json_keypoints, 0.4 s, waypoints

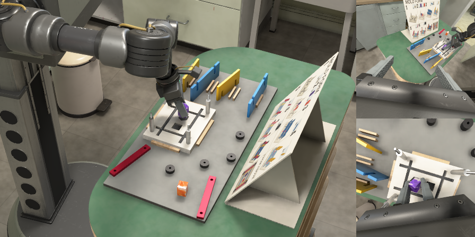R 466 -64 64, 30 10 -95, 34 -94 1, 26. L 511 371 295, 43 -68 -59, -85 -53 0, 110. Base. Camera 821 -1314 1246, -21 70 -68, 96 28 -1
{"right": {"points": [429.6, -76.6, 177.9, 457.9, -42.6, 63.9, 473.5, -86.1, 64.2]}, "left": {"points": [458.8, 453.0, 365.4, 455.6, 336.3, 294.7, 565.5, 405.7, 294.8]}, "base": [0.0, 0.0, 0.000]}

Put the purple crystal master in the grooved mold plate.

{"right": {"points": [428.7, -73.0, 176.4, 461.8, -49.9, 62.9, 468.9, -68.6, 62.9]}, "left": {"points": [458.6, 452.3, 365.3, 455.4, 335.7, 294.5, 565.3, 405.0, 294.7]}, "base": [0.1, 0.0, 0.000]}
